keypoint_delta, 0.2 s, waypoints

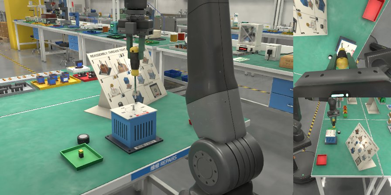R -37 176 963, -1 100 0, 91 1 -42, 31. Base. Camera 469, 0 32 95, 100 -1 0

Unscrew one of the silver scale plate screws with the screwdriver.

R499505500507501474498500525 B500500500
